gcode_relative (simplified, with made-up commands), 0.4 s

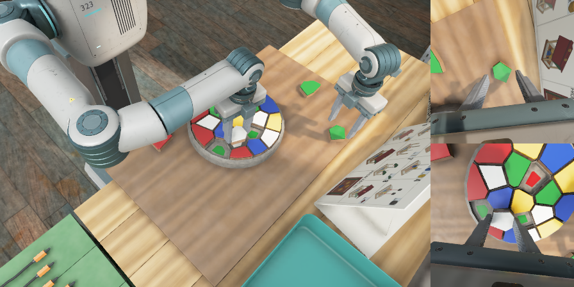R 585 60 92, 0 0 -100, 21 98 -1, 53. L 781 310 74, -1 -1 -100, 98 -21 -1, 66. Base. Camera 917 -363 879, -38 38 -84, 71 70 0

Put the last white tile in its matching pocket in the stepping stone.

T1 G91 G1 X-0.1 Y0.1 Z0.0 A0.0 B0.0 C0.0 S43.4
T2 G91 G1 X0.0 Y0.0 Z0.0 A0.0 B0.0 C0.0 S66.2
